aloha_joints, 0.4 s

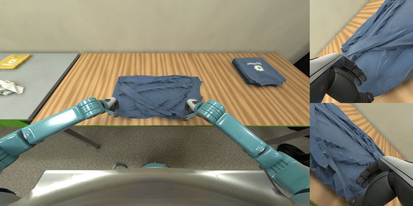R joints 19 37 -38 126 10 -84 49, 420 -188 66, 0 0 -100, 100 0 0, 32, tips 15 23 124, 21 70 126, 4 70 126. L joints 33 52 -55 118 19 -69 61, 447 235 48, 0 0 -100, -100 0 0, 28, tips 15 -25 124, 21 -68 126, 4 -68 125. Torso joints 340. Base. Head 0 55. Camera 129 0 584, 57 0 -82, 0 -100 0
[0.579, 0.912, -0.963, 2.066, 0.336, -1.203, 1.065, 0.29, 0.015, -0.025, 0.124, 0.021, -0.068, 0.126, 0.004, -0.068, 0.125, 0.331, 0.640, -0.671, 2.192, 0.177, -1.470, 0.861, 0.33, 0.015, 0.023, 0.124, 0.021, 0.070, 0.126, 0.004, 0.070, 0.126, 0.340, 0.000, 0.000, 0.000, 0.001, 0.961]

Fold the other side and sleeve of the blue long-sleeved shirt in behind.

[0.558, 0.887, -0.975, 2.036, 0.297, -1.182, 1.074, 0.30, 0.016, -0.025, 0.125, 0.021, -0.068, 0.125, 0.004, -0.068, 0.125, 0.317, 0.619, -0.693, 2.158, 0.138, -1.436, 0.868, 0.33, 0.015, 0.023, 0.125, 0.021, 0.070, 0.126, 0.004, 0.070, 0.126, 0.340, 0.000, 0.000, 0.000, -0.001, 0.961]
